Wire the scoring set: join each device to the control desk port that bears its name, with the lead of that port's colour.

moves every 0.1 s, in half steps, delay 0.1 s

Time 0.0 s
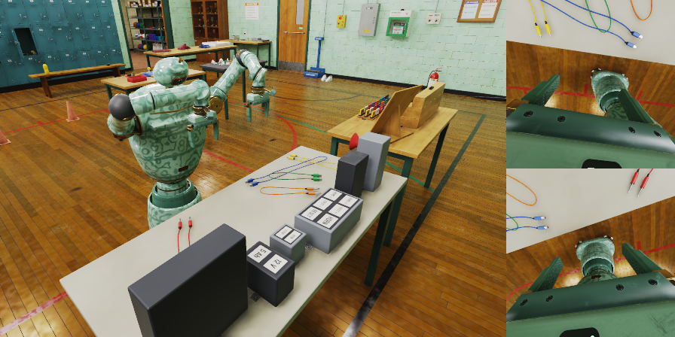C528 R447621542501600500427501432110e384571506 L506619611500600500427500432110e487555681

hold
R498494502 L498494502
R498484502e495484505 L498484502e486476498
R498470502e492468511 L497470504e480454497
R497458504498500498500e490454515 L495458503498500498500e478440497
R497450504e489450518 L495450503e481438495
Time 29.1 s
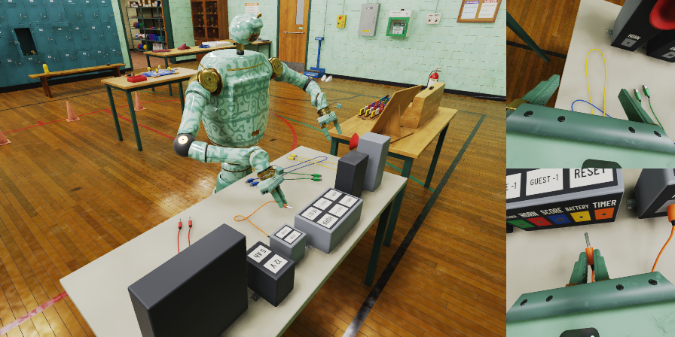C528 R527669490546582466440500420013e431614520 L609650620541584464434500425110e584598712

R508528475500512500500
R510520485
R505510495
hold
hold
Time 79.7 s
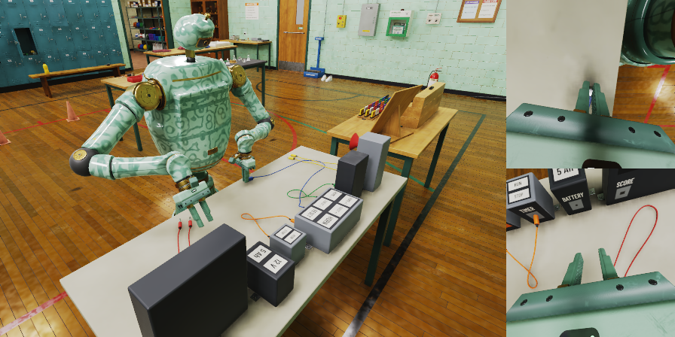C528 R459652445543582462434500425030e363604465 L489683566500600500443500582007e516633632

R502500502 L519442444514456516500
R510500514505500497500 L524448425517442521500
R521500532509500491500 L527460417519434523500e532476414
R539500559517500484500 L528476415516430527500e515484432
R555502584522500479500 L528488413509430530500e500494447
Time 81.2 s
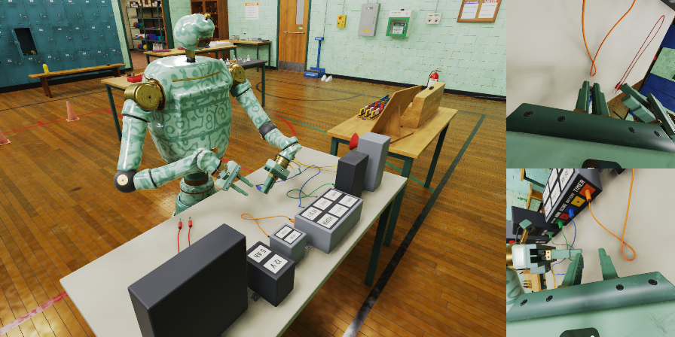C528 R496654500578563502449565443030e383634487 L509665508449575458443434452007e517632599

R513500520 L506496485495484503500
R503500507
L500502500
L500502500500500500500
hold
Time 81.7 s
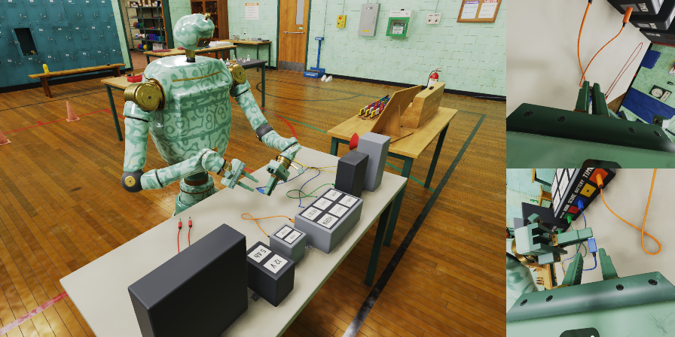C528 R500654507581558505453571447030e386637492 L512664503453571447453429447007e513634599

hold
R508510499
R519520497
R529526499
R532526501 L500498502
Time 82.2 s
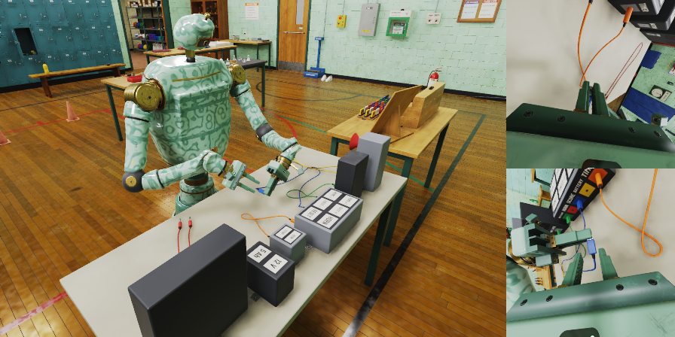C528 R502657506581558505453570447030e387638493 L512664503453571447453429447007e513634599

R528520502
R520514501
hold
hold
hold
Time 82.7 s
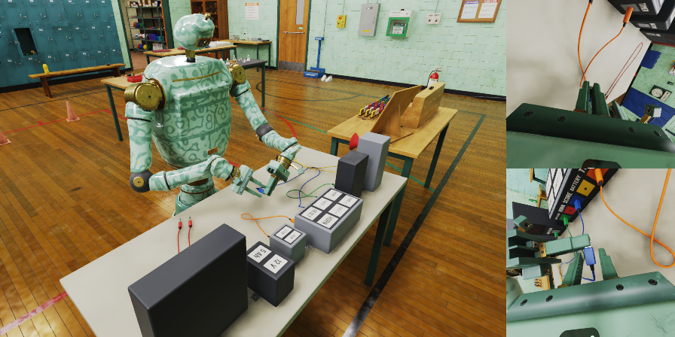C528 R508662506581558505453570447030e392639494 L512664503453571447453429447007e513634599

R500500500500500500470
hold
hold
hold
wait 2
L498498500500500500517
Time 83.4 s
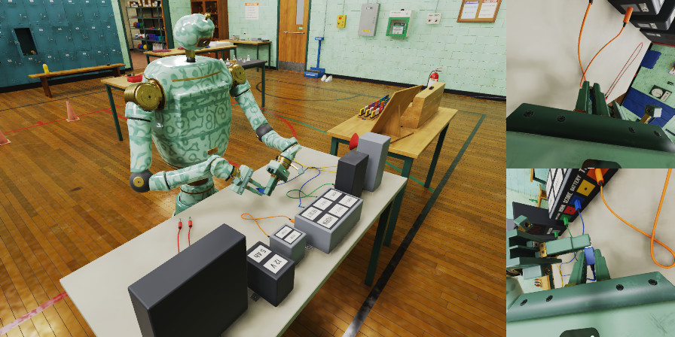C528 R508661506581558505453571447015e392639494 L512664503453571447453429447007e513634599

hold
hold
hold
L504496503
L509490508
L521478518500498498500
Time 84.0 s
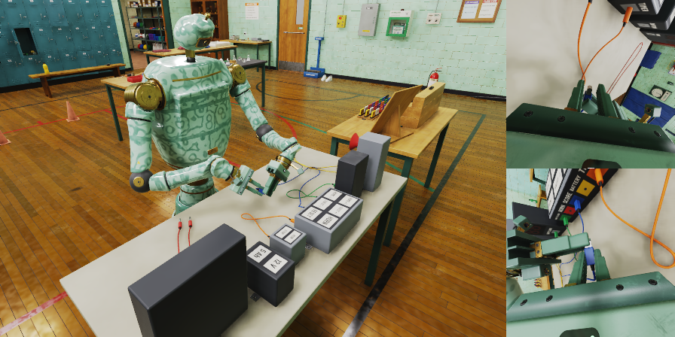C528 R508662506581558505453570447015e392639494 L512664503453571447453429447024e514633599

L538468530501498494500
R495500491 L553466549504494486506
R486502473495500503500 L567474572508488475500
R472504445491500509500 L577484589510484465500e530490580
R457506414484500514500 L583490598511484457500e523488585
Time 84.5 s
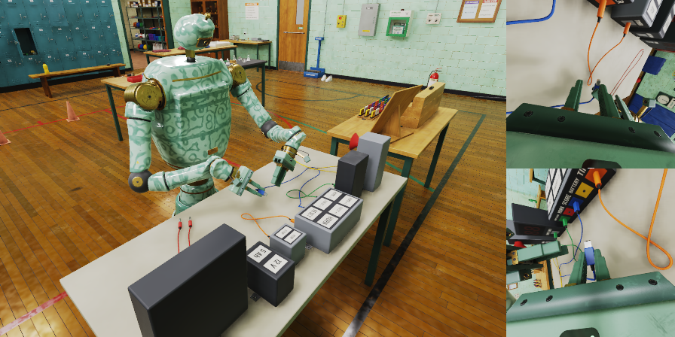C528 R507662504581559505452570446015e391638493 L523657514463577447449436442030e521631609

R447510390481498517500 L587494603514484454500e518484588
R440512379479498519500 L588492605514484452500e514480589
R439512375478500521500 L586492605512486451500e506478590
R441510375479500519500 L586492605510488449500e498478591
R441510375479500519500 L585494603510492449500e492476590
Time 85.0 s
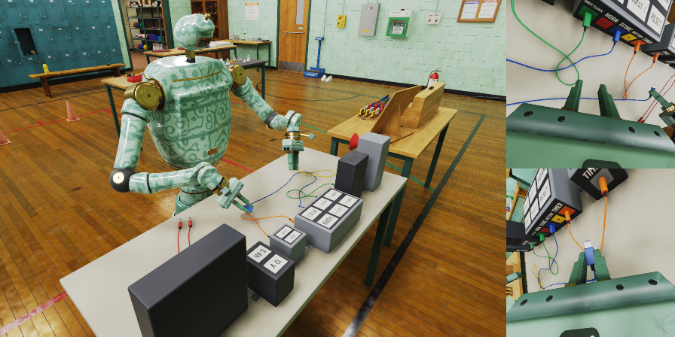C528 R494664476571570494444552436015e382627477 L545654540505589454437467430030e525626632

R439512377478500521500 L581494600510494451500
R439512375476500521500 L568494584509496459500
R439510375476500521500 L547494560507496471500
R437510372479502519500 L527498533505498483500
R437510372479502519500 L512500514
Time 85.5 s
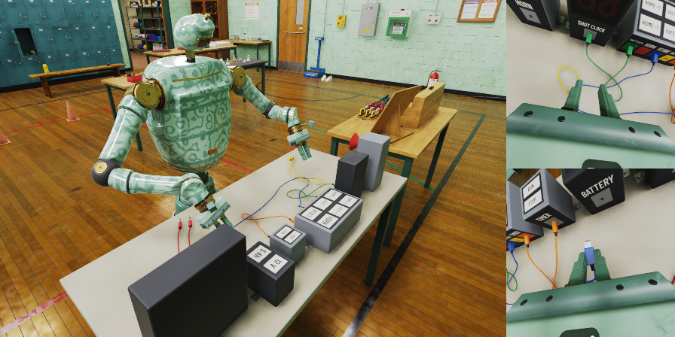C528 R478667444558579479437527427015e376614466 L563652563540583461434497425030e522620652

R441512377479500519500
R448516384479500519500
R464522399481500515500
R486532425488500510500
R504534452493500505500
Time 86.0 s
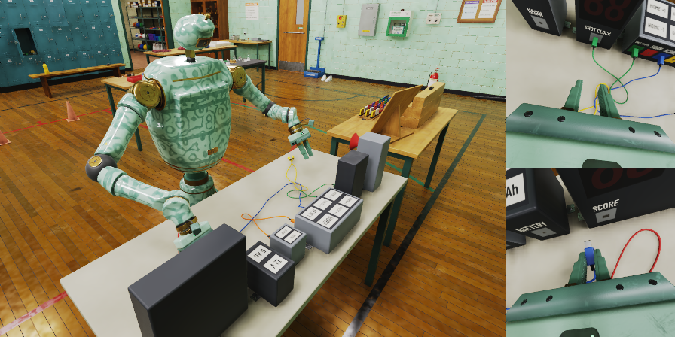C528 R464671413545582465434504425015e376609463 L565652565543582462434500425030e522619654

R512526478
R511516492
hold
hold
hold
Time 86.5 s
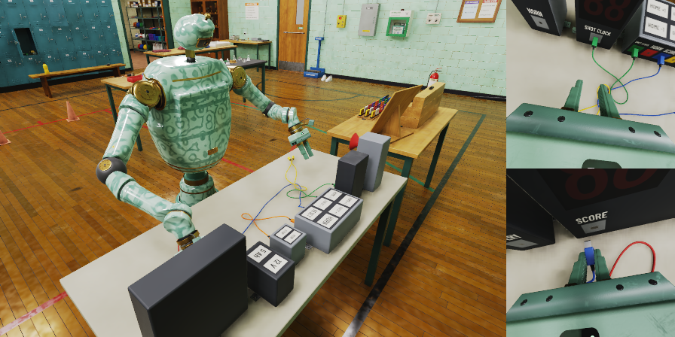C528 R466677405543582463434500425015e383611463 L565652565543582462434500425030e522619653

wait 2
R497496493500500502500
R496492487502500502500
R495490479504500503500
R498490475504500503500
R506492477
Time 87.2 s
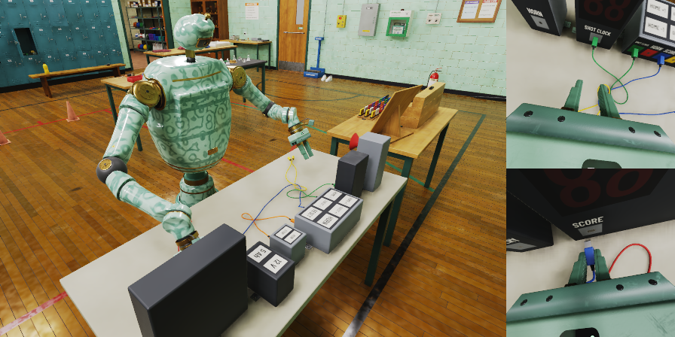C528 R465676403542583464434500425015e384610462 L565652565543582462434500425030e522619653

R513494482500500502500
R514498486
R512498490
R509498495
hold
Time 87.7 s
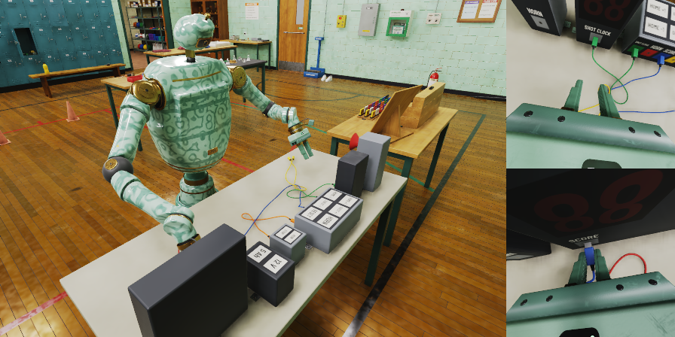C528 R467675399540584464434500425015e389610461 L565652565543582462434500425030e522619653

hold
hold
L500498500
hold
R504498499
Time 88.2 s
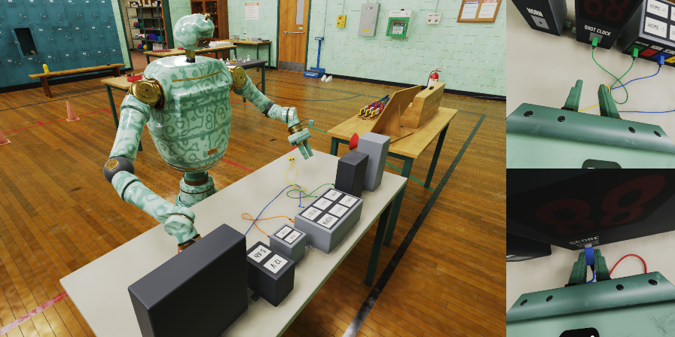C528 R467675398540584464434500425015e390610461 L565652565543582462434500425030e522619653

R507500495 L500500500
R509500493
R514500488
R521500485
R521500483
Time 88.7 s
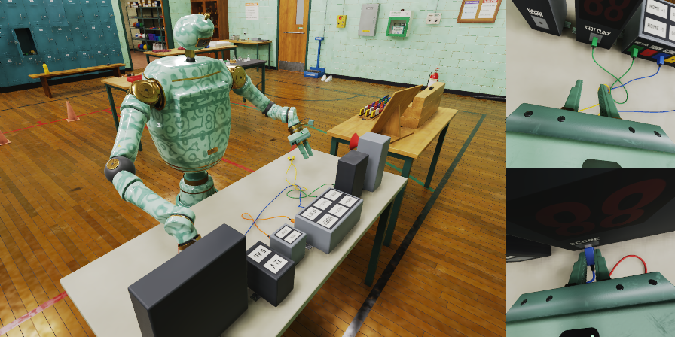C528 R468675398540584465434500425015e391610461 L564652565543582462434500425030e522619653

R521502481
hold
hold
hold
R512500490
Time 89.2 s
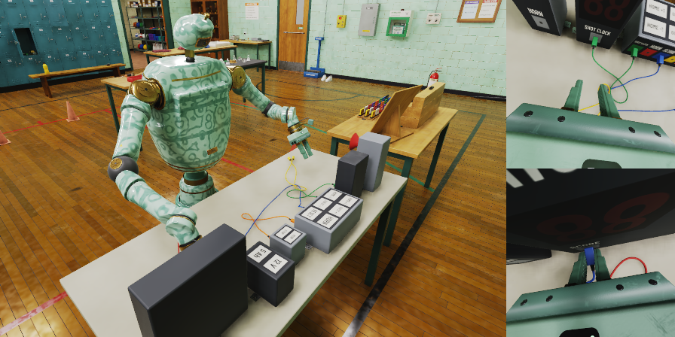C528 R469675397540585465434500425015e394610461 L564652565543582462434500425030e522619653

R507500493
R502500498
R498500500
R500500502
hold
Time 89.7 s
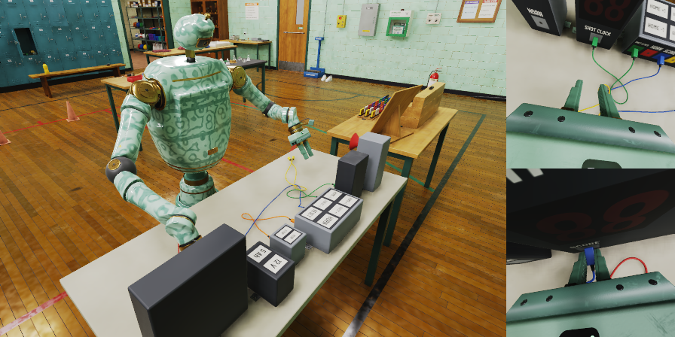C528 R469675397541584464434500425015e392610461 L565652565543582462434500425030e522619653

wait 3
R498498502
R495498503
hold
hold
R495498503500500500510 L498502514498488500500
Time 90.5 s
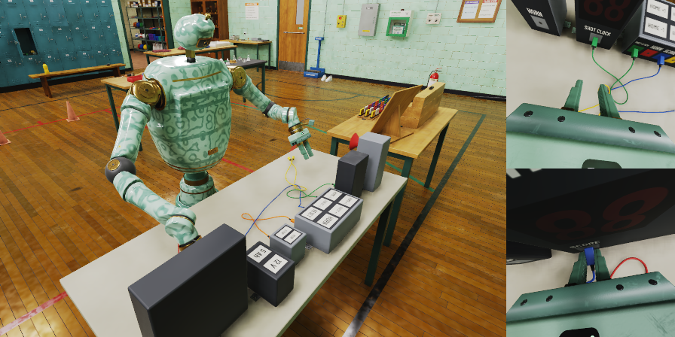C528 R469675397541584464434500425015e391610461 L565652564543582462434500425030e522619653

L498508528498476500500
R493490505 L496516548500456500500
R491480507e481486493 L495524566500440500500
R487466520 L494528578500428500500
R484456538500500500505 L493530584500424500500
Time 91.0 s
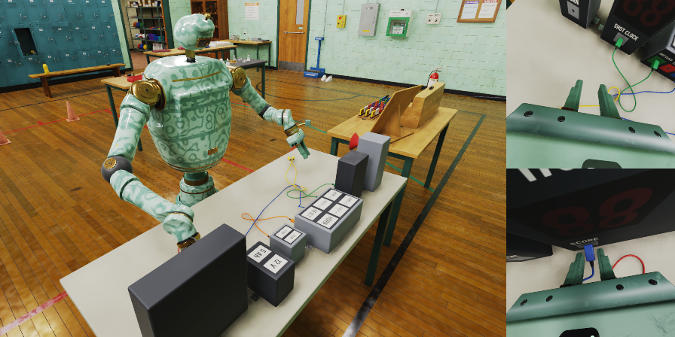C528 R467672399541584464434500425025e389609461 L564656576553582479463500407030e516623655

R481452568 L490530586500422502500
R480454596500500498500 L490530588502420502500
R479456616 L488530587502420500500
R480456626498500498500 L488528587502420500500
R482458627 L486524587502422500500
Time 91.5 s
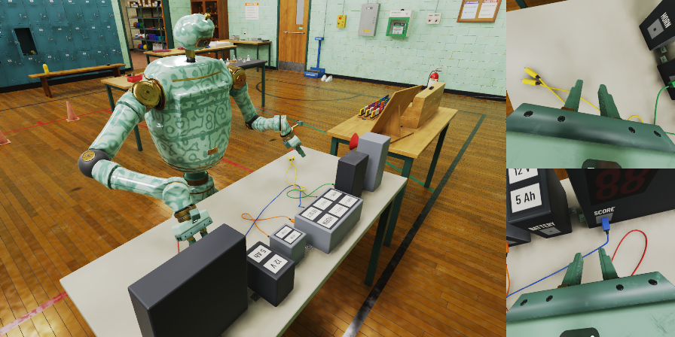C528 R462660421542583463434500425030e372603461 L561664598554582518532499405030e499635649

R483460619500500498500 L486522587502422500500e443534438
R487470591500500498500 L484522585500420500500e454528434
R490480561 L485524583500420502500e464522431
R495490530 L485532581502424502500e476518433
R498496510 L486536573502432502500e484512433
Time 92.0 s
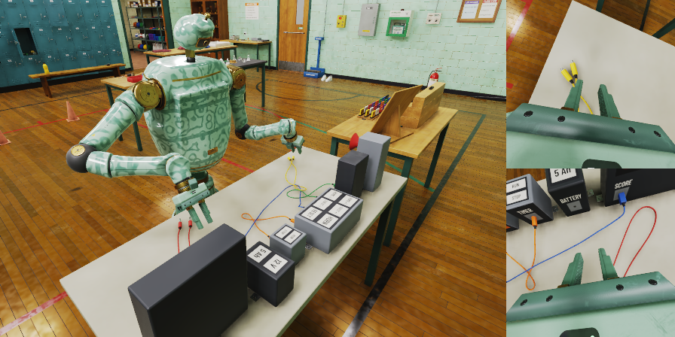C528 R458652444543582462434500425030e363599462 L558670620530582548586500448030e485644634

L487532555502448500500e490508446
L491522533500464500500e496504461
L495510515500482500500e499502480
Le499500492
hold
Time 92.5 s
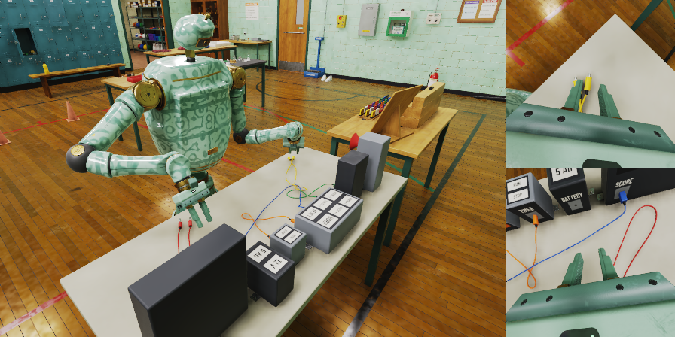C528 R458652445543582462434500425030e363599462 L555675630511582556598500481030e483645622

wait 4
R502500500
hold
hold
R500498500
hold
L500500502
L502508512500498500500
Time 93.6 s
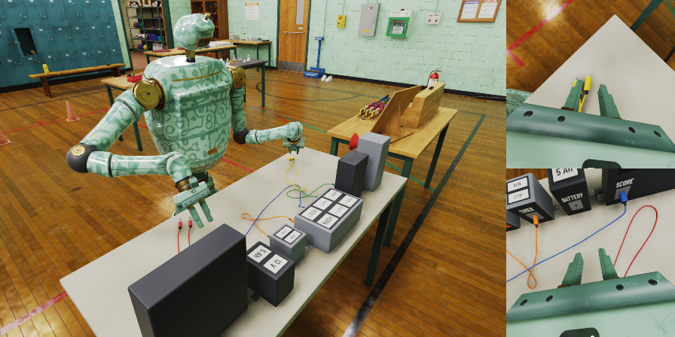C528 R459652445543582462434500425030e364599462 L556675630511582556598500480030e483645622

L502516525500496500491
L502526535500494500500
L502532537500494500500
L501532520500496500500
L500528502
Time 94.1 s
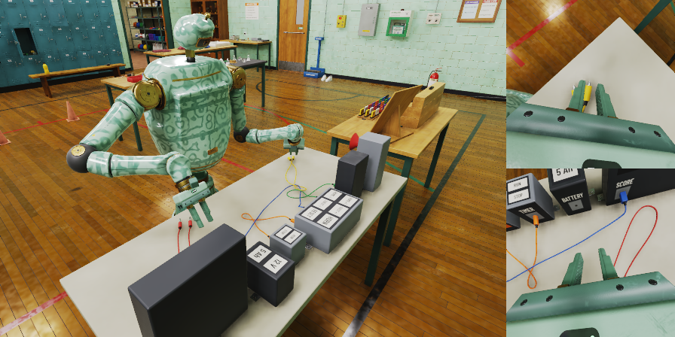C528 R459652445543582462434500425030e364599462 L556680636509582557599500484021e483645627

L498518488
L495508481
L495502479
L497500483
L499500492
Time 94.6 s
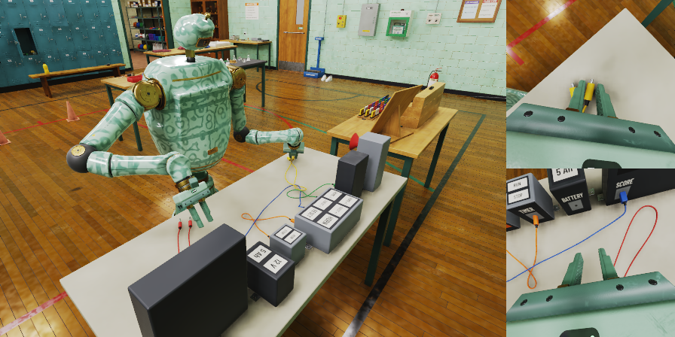C528 R459652445543582462434500425030e364599462 L555685634509582557599500485021e483645626

hold
hold
L500500500500500500479
hold
hold
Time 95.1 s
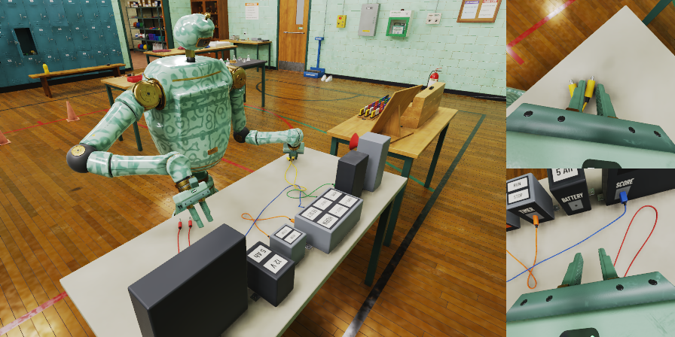C528 R459652445543582462434500425030e364599462 L555685633509582557599500484013e483645625

hold
hold
hold
L500490502e501500504
L498480500
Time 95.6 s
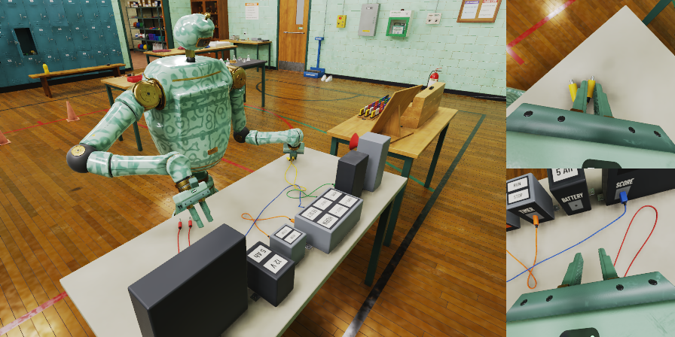C528 R459652445543582462434500425030e364599462 L555685633509582557599500484013e483645625

L497466491500504500500
L496454477500510500500
L492444448500524500500
L489444419500536500500e486504475
L487452395500546500500e485502479
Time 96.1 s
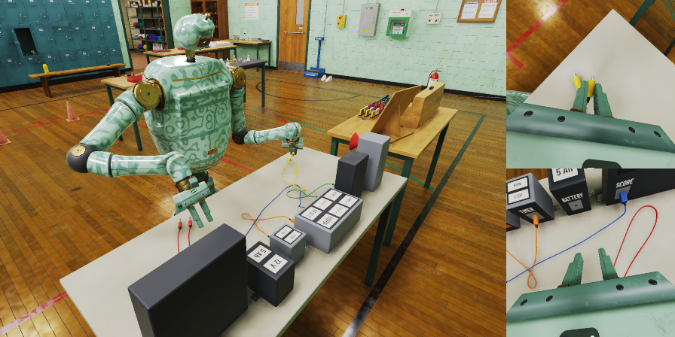C528 R459652445543582462434500425030e364599462 L554674625516582555596500472013e481646621

L485464382500552500500e488502484
L482478374500556500500e495500491
L481492367500558500500
L481498365500560500500
L481500365500560500500
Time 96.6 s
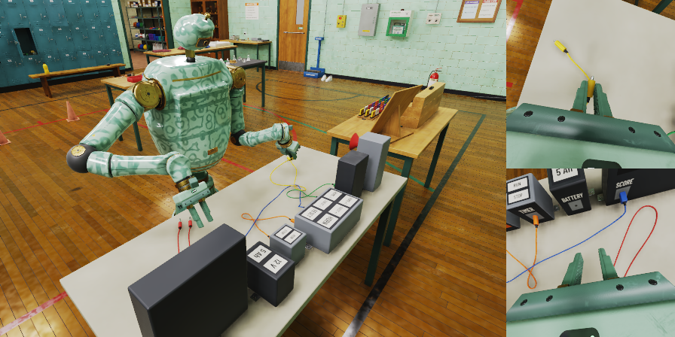C528 R459652445543582462434500425030e364599462 L550668593539582542572500431013e479646617

L481500365498560500500e536496492
L479500365498560500500e546494489
L479500365498560500500e552492480
L478500361500560500500e555488470
L478500361500562502500e561484463
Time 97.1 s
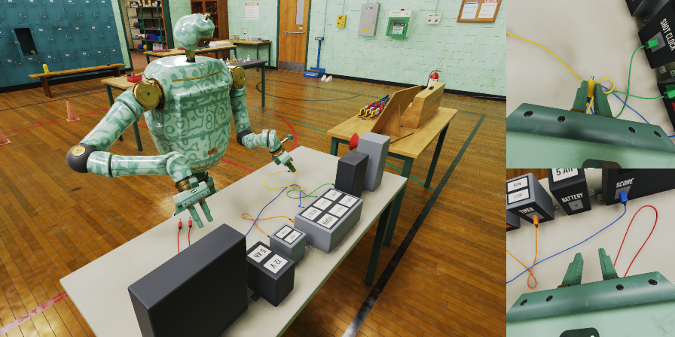C528 R459652445543582462434500425030e364599462 L545667558555582516527500404013e488645613

L476500360498562502500e563480460
L476500360498562502500e564474454
L476500358500562500500e563466447
L474502358500564500500
L474504362498562500500
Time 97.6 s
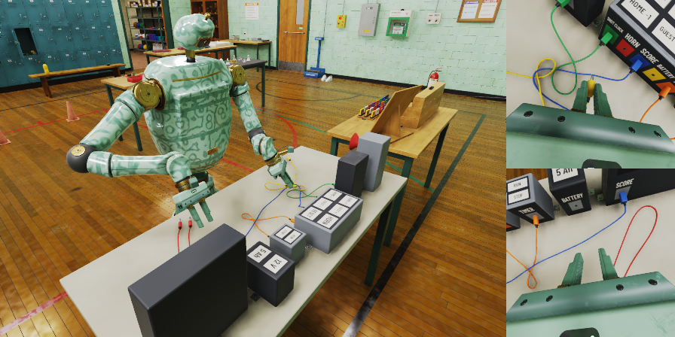C528 R459652445543582462434500425030e364599462 L539668522555582486474501404013e504639601

L478510371498558502500
L485516382500552502500
L497524408500538502500
L508530436498522502500
L514530464498510500500e512478476
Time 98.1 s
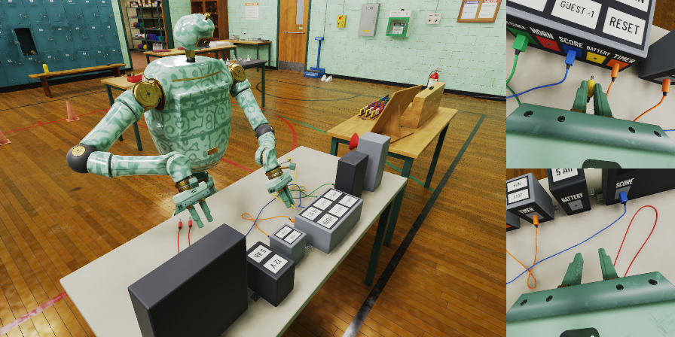C528 R459652445543582462434500425030e364599462 L536672492544583464436501423013e513628584

L513522482
L509512493
hold
hold
hold
hold
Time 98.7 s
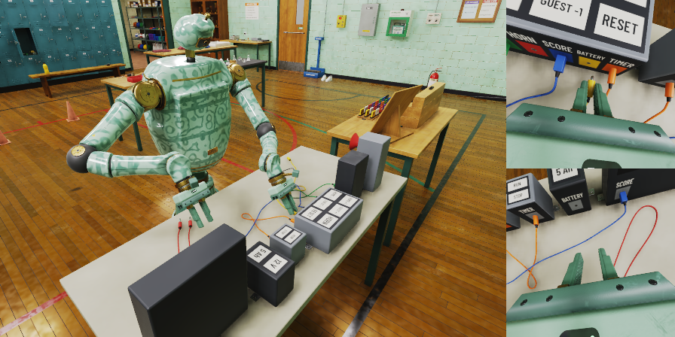C528 R459652445543582462434500425030e364599462 L538676489543582463434500425013e514625581

L506500503
L512500504500500502500
L518500501
L521498497
L521498493502500500500
L518500489
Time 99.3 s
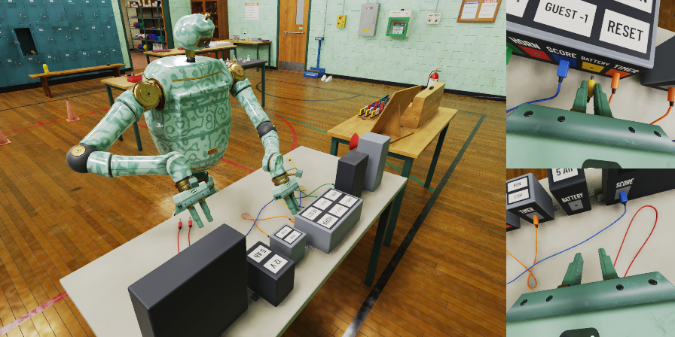C528 R459652445543582462434500425030e364599462 L542676489542583463434500425013e515624581

L512500488
L509498491
hold
L505498497
hold
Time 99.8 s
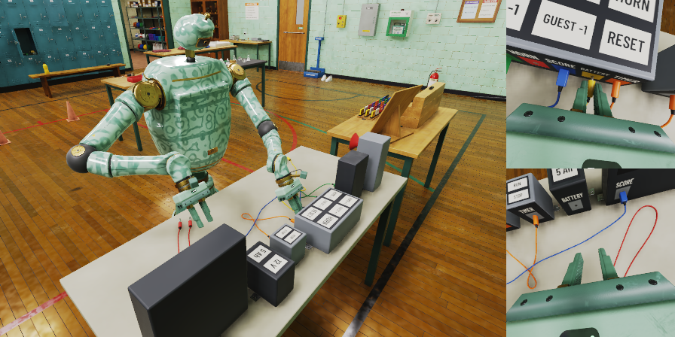C528 R459652445543582462434500425030e364599462 L545677487541583464434500425013e516622577

hold
L505498495
L508498491
L512498488
L515496482
L517498482
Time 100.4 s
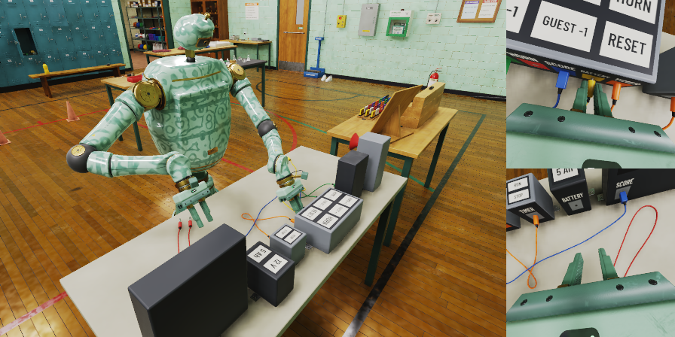C528 R459652445543582462434500425030e364599462 L546677486541584464434500425013e516621576

L517498484
L514498486
hold
hold
hold
L515498484
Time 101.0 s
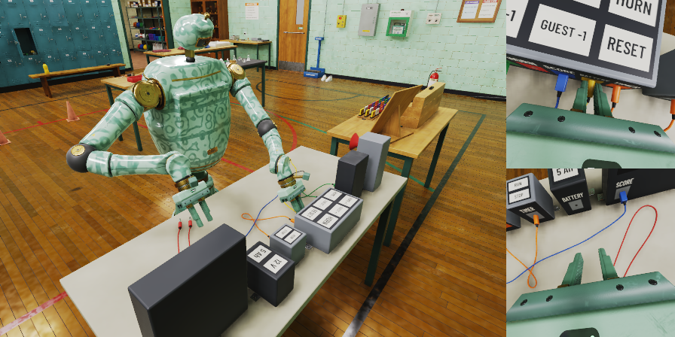C528 R458652445543582462434500425030e363599462 L546677485541584465434500425013e515619574

L517498482
hold
hold
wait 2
L508498491
L500498498
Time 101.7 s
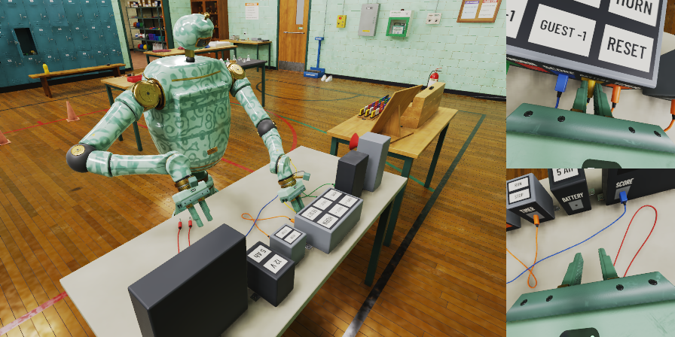C528 R458652445543582462434500425030e364599462 L547677485540585465434501425013e515619574

L498498500
hold
hold
hold
hold
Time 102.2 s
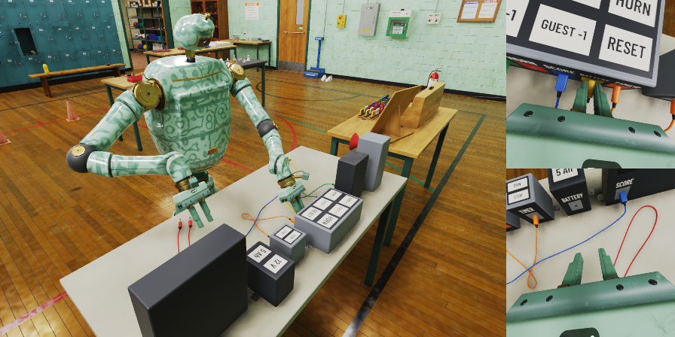C528 R459652445543582462434500425030e364599462 L547677485542583464434500425013e516621576

L498498500498500500512
hold
hold
hold
L500496502
L497488504
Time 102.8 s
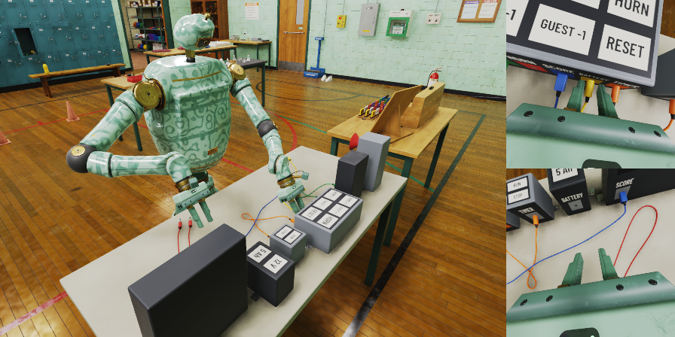C528 R459652445543582462434500425030e363599462 L546677485542583463434500425025e515621576

L492478511500504500500
L489466520500508500500
L490464537500520500506e532510554
L493472556500538498500e551508583
L498482577500556498500
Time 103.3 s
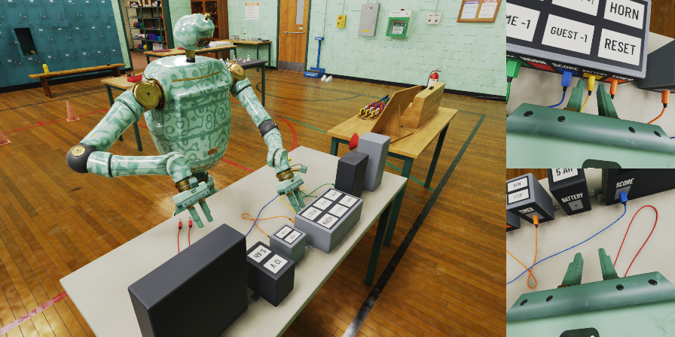C528 R459652445543582462434500425030e364599462 L544671489539583460429500429027e519623583

L500490591500570500500
L500494599500578500500
L500498601500580500500
L500500599502580500500
L500502601502578500500
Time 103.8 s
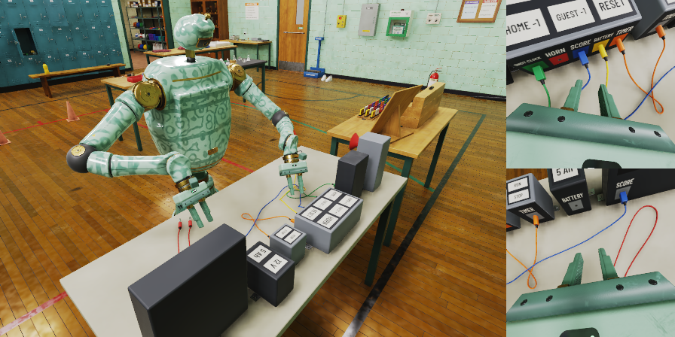C528 R459652445543582462434500425030e363599462 L544668512511583445402501482031e535618614

L500500601500578502500
L502500602500578502500
L502500602498578502500
L502500604498580502500
L504498604500580502500
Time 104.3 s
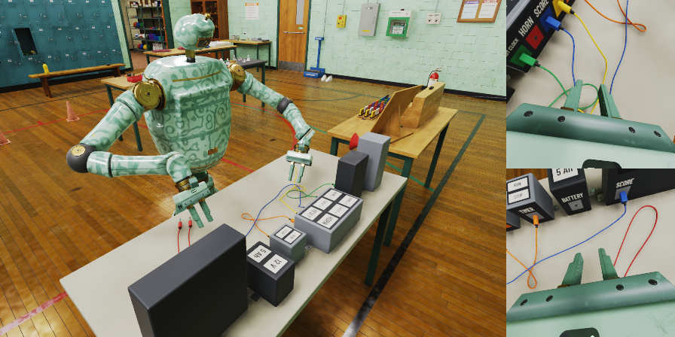C528 R459652445543582462434500425030e363599462 L544668538473583451413500549031e541607633

L506498604500580500500
L505500606500578500500
L505502608500578500500
L507500608500580500500
L507500606500580500500
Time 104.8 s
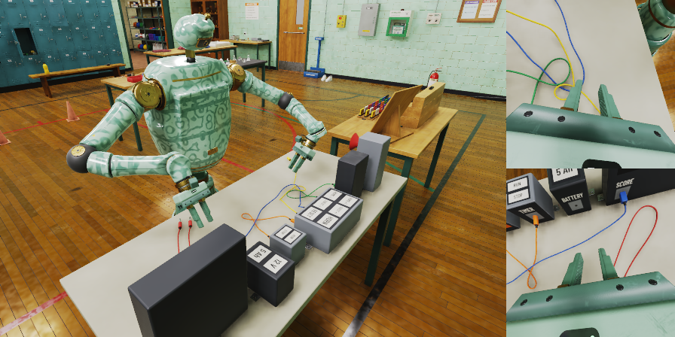C528 R459652445543582462434500425030e363599462 L545668565447583480464500593031e542602638

L509502607502578500500
L509502607502578500500
L511500607500578498500
L511500607500578498500
L511506607502578500500
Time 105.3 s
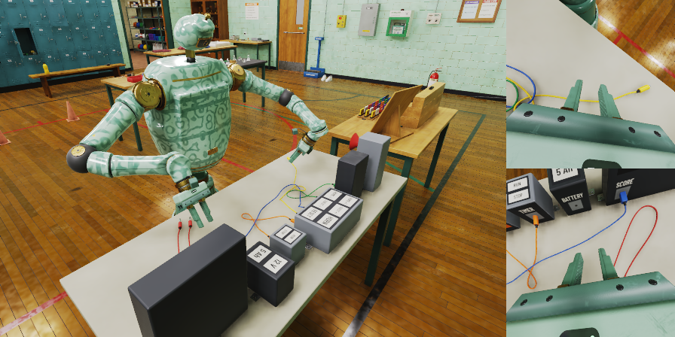C528 R459652445543582462434500425030e364599462 L547668593447582518533500594031e543599642

L511512607502580500500
L512520603502578500500
L510530599502572498500
L509534582502560498500
L507526558500544500500
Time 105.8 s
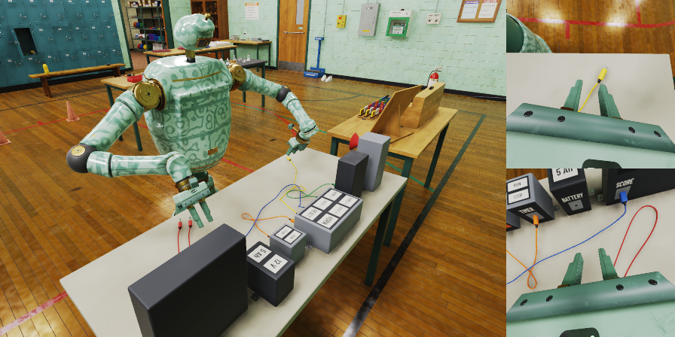C528 R459652445543582462434500425030e364599462 L549672620471582549586500552031e539597653

L505516531500526500500
hold
hold
hold
hold
hold
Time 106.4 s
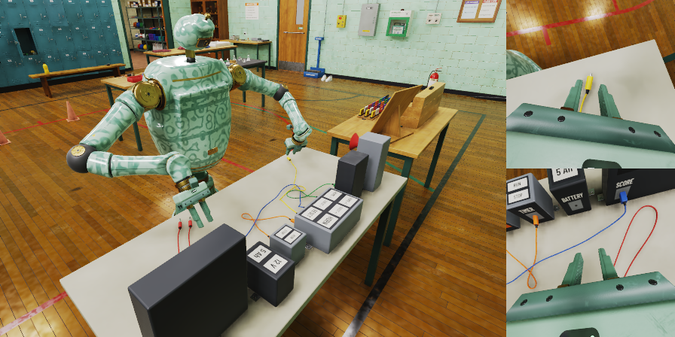C528 R459652445543582462434500425030e364599462 L550675628482582554595500532031e536597657

L497512508
L494524515500500500493
L493536517
L496540512
L497534506
